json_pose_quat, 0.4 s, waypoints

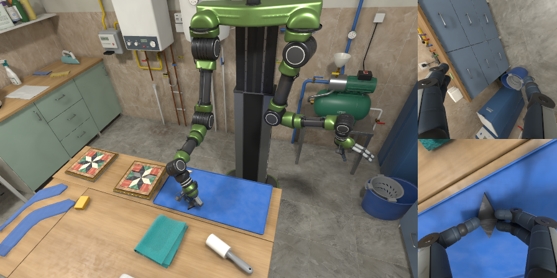R 586 -174 864, 0 0 -100, -38 -93 -1, 23, tips 0 -20 129, 12 20 131, -12 21 131. L 156 584 952, 17 68 -71, -48 -58 -66, 126, tips 0 75 145, 12 -74 147, -12 -74 147. Base. Camera 1182 211 1874, -70 -30 -65, -32 94 -9
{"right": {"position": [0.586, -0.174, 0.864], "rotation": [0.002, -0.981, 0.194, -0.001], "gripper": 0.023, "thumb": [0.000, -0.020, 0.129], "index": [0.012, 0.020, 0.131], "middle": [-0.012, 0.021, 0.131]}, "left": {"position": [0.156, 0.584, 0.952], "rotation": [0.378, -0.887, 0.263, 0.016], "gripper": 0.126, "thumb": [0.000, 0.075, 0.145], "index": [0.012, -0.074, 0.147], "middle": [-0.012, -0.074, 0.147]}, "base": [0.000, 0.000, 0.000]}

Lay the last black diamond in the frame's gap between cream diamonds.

{"right": {"position": [0.585, -0.174, 0.875], "rotation": [0.002, -0.981, 0.193, -0.001], "gripper": 0.008, "thumb": [0.000, -0.013, 0.125], "index": [0.012, 0.013, 0.128], "middle": [-0.012, 0.014, 0.128]}}
